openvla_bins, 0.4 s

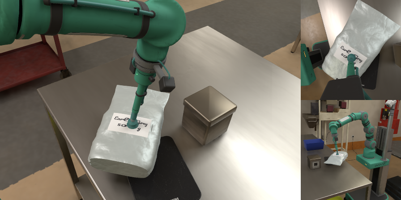R -50 66 707, -22 69 69, 83 -24 50, 0. Camera 1543, 2 -72 -69

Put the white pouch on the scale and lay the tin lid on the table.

156 157 105 130 87 88 0
